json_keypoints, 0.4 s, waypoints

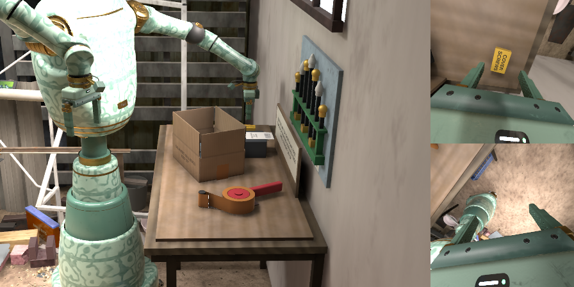R 288 -384 1139, 2 0 -100, 1 -100 0, 110. L 389 611 891, 1 -1 -100, -43 90 -1, 74. Base. Camera 1272 -1526 1693, -41 83 -38, 89 45 2
{"right": {"points": [286.1, -383.6, 1259.0, 287.6, -318.6, 1139.1, 288.5, -448.6, 1139.0]}, "left": {"points": [388.4, 611.9, 1011.0, 368.8, 653.4, 890.5, 409.7, 568.3, 891.5]}, "base": [0.0, 0.0, 0.000]}

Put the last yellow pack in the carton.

{"right": {"points": [286.2, -383.7, 1259.0, 287.7, -318.6, 1139.0, 288.6, -448.6, 1139.0]}, "left": {"points": [393.1, 605.9, 947.1, 375.8, 649.1, 826.9, 412.4, 562.1, 827.4]}, "base": [0.0, 0.2, 0.000]}
